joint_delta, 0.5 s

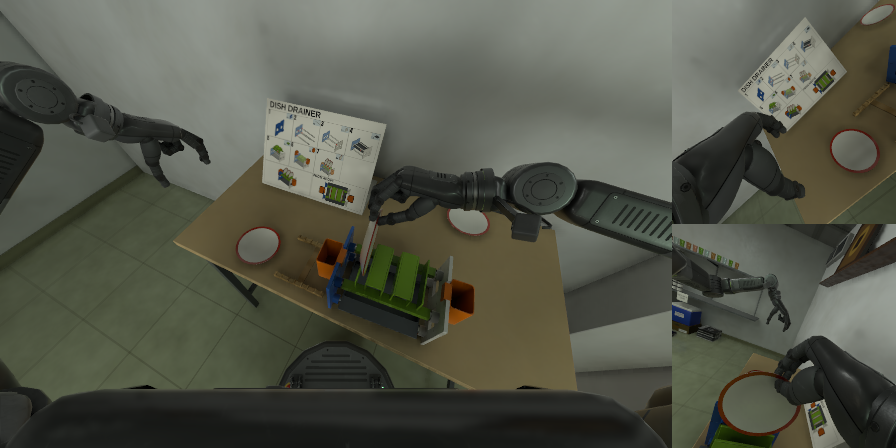R joints 81 72 -83 132 123 -24 -21, 333 -77 308, -5 60 -80, 45 73 52, 0, tips 15 39 124, 23 54 124, 6 55 124, -10 43 56, -21 40 52. L joints 58 66 -35 101 86 -79 -8, 481 343 292, 0 0 -100, -82 57 0, 84, tips 15 3 125, 23 -96 126, 7 -96 125, -10 -40 66, -21 -39 60. Torso joints 306. Base. Head 0 52. Camera 81 1 628, 59 0 -81, 0 -100 0

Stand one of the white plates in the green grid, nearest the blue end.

R438504491493519529423499t500513495i499496498m500496498r500500499l501500500 L498500499500500502500501t500500500i500500500r500500499l501500500 T501 B500500500 E500499
